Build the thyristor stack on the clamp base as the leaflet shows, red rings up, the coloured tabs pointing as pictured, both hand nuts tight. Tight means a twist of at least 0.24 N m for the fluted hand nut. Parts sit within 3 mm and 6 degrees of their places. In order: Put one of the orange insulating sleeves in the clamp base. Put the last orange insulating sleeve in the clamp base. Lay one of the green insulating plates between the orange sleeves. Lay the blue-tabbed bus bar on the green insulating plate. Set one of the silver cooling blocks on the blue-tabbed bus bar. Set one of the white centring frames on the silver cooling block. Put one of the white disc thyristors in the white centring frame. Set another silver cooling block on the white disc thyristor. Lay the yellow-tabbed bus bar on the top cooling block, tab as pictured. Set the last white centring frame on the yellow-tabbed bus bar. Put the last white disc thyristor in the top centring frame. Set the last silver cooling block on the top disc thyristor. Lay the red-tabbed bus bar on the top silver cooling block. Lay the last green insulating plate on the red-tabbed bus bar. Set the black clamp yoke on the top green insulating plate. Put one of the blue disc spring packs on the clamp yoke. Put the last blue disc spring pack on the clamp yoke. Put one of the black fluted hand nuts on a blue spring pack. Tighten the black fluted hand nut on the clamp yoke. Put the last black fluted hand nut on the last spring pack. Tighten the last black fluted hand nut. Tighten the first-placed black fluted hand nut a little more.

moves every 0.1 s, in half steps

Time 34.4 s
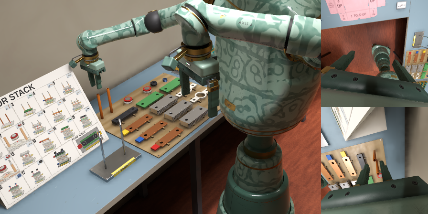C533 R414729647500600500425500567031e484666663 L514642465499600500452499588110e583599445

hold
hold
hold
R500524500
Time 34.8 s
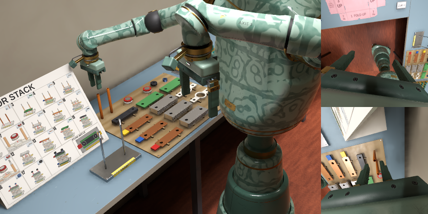C533 R414730647499600500425499567031e484666663 L514642465499600500452499588110e583599445

R500548500
R500556500
R500550502500500500496
R500544502
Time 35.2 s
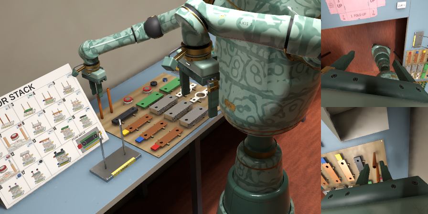C533 R413741647500600500425500567026e484670659 L514642465499600500452499588110e583599445

R500538500
R500522500
R500508500500500500500
R502500500
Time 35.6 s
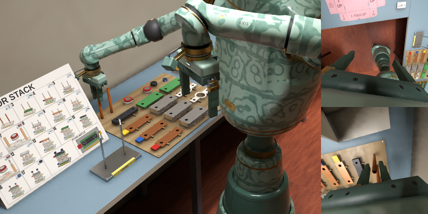C533 R413745647500600500425500567027e483672656 L514642465499600500452499588110e583599445

hold
hold
R500498502500500500482
hold
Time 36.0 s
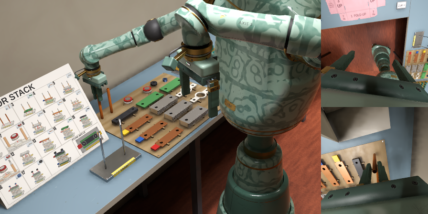C533 R413745647500600500425500567019e483672656 L514642465499600500452499588110e583599445

hold
hold
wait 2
R500460498
R503422494
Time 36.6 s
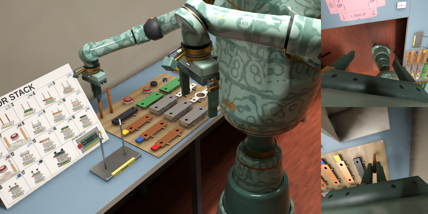C533 R413740647500600500425500567012e483671657 L513642465499600500452499588110e583599445

R511404473
R520408445
R527420415
R532436398498502498500
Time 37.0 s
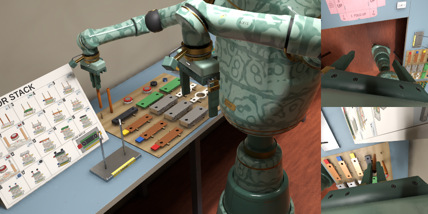C533 R417722633499600500425499567012e484665663 L514642465499600500452499588110e583599445

R533444388
R536444386
R536444386
R536444386
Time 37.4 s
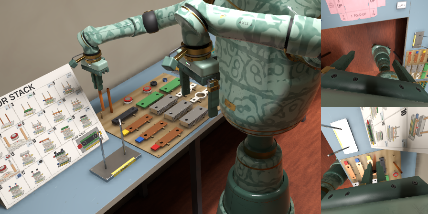C533 R423712613500600500426500567012e480664658 L514642465499600500452499588110e583599445

R534442386
R534444386
R528448383e465488423
R520454382e467488411
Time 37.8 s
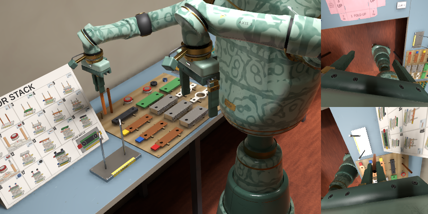C533 R430699585500600500426500567012e472661645 L514642465499600500452499588110e583599445

R505466379500500500500e469486397
R492476379e475486386
R482488391
R478494413
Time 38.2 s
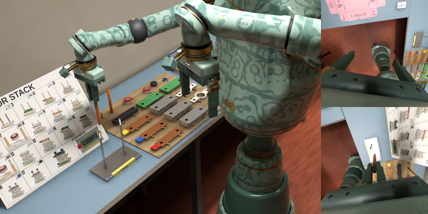C533 R428695561501600500426501567012e467658622 L514642465499600500452499588110e583599445

R486498451
R495500483
hold
hold
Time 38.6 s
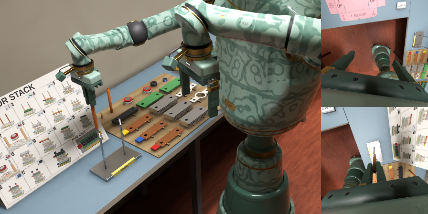C533 R427695557501600500426501567012e467657615 L514642465499600500452499588110e583599445

hold
hold
R508504501498500502500
R514508502
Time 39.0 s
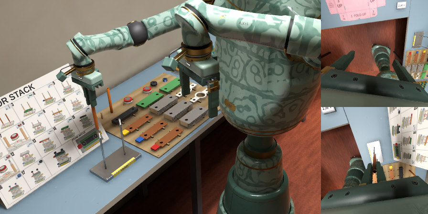C533 R428696557500600499426501567012e467658616 L514642465499600500452499588110e583599445

R510508502498500502500
R504502499
hold
hold
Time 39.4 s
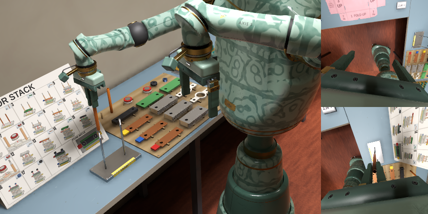C533 R428697557499600498426501567012e467659617 L514642465499600500452499588110e583599445

R502506502
R500514502
R500518500
R500516500
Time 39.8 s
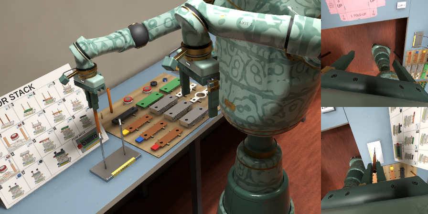C533 R428700557500600498426501567012e468660617 L514642465499600500452499588110e583599445

hold
R502502500
hold
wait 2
R502508500
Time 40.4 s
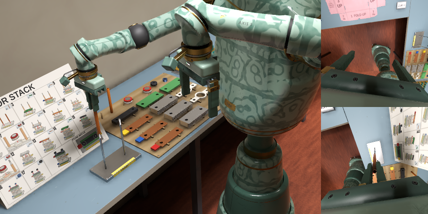C533 R428700557499600498426501567012e468661617 L514642465499600500452499588110e583599445

R502516498
R504520499
R504518499
R500514502
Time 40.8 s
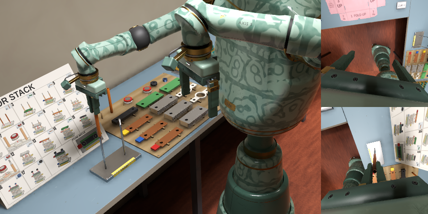C533 R428704557499600499426500567012e469663617 L514642465499600500452499588110e583599445

R495508503
R500504502
R505502497
R504504499
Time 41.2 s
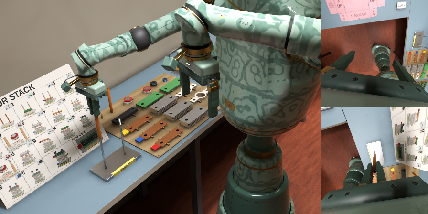C533 R428706557499600498426501567012e469664617 L514642465499600500452499588110e583599445

R500504500
hold
hold
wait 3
R502496500
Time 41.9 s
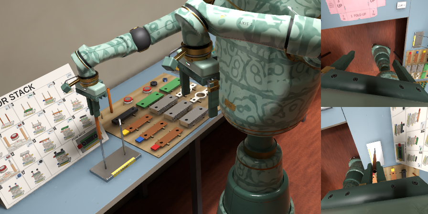C533 R428707557499600498426501567012e469664617 L514642465499600500452499588110e583599445

hold
hold
hold
R502538500
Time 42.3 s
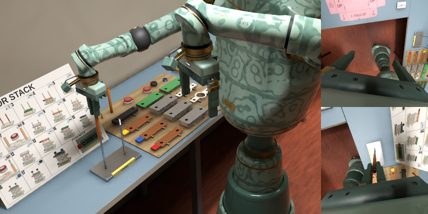C533 R428707557499600498426501567012e469664617 L514642465499600500452499588110e583599445

R502580500
R500604500
R500608500
R502610500498498502500
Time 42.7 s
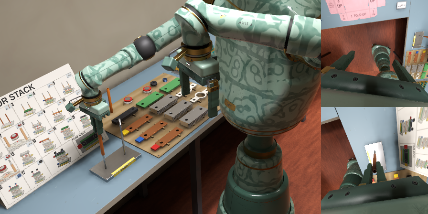C533 R428729557500600499426501567012e473672615 L514642465499600500452499588110e583599445

R502602500
R502574500
R502546498
R502522500
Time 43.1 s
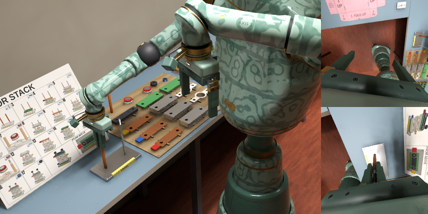C533 R428743557499600498425501567012e477678612 L514642465499600500452499588110e583599445

hold
hold
hold
R502498498502500500523
hold
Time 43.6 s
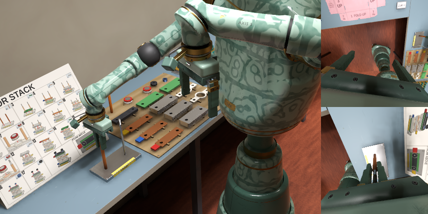C533 R428743557499600498425500567032e477678611 L514642465499600500452499588110e583599445

R502498500500500500500
hold
R501484506
R504454511
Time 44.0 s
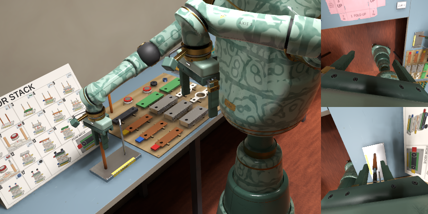C533 R429740557499600498425501567035e477678612 L514642465499600500452499588110e583599445

R514442537
R528452576
R530472609
R523486626
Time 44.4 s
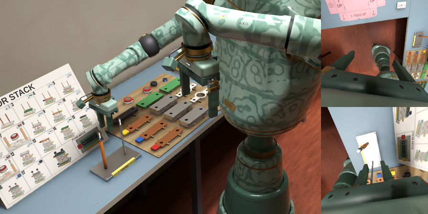C533 R433732574498600498425500567035e477677631 L514642465499600501452499588110e583599445

R509494627
R496500629501500496500e525486600
R488504630503500496497
R484506629
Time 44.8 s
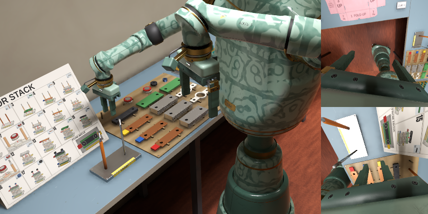C533 R432732601499600499425500566032e482674652 L514642465499600501452499588110e583599445

R480506628
R480506628
R480504626
R478504626
